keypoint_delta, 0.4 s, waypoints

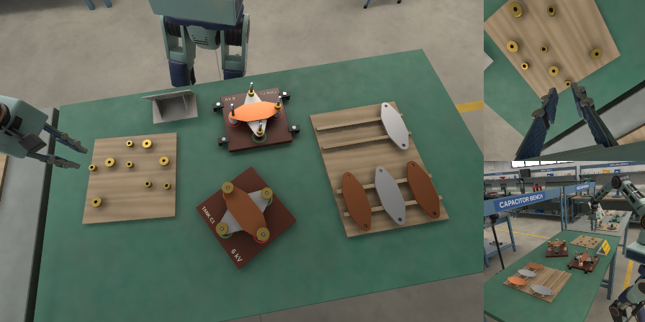R -432 495 189, 1 100 1, -24 1 -97, 30. Base. Camera 602, -3 94 33, 100 3 0

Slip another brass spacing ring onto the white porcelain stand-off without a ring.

R490575497499500498499499498
